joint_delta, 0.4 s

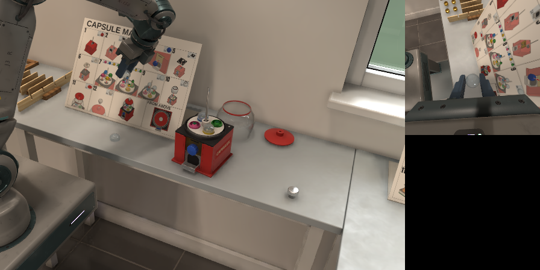R joints -76 19 -5 99 33 72 66, 101 476 213, -50 7 -86, 14 99 0, 30. Torso joints 395. Base. Camera 676 -422 718, -28 78 -56, 92 39 7

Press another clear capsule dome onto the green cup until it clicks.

R500500500500500500500470 B611500503
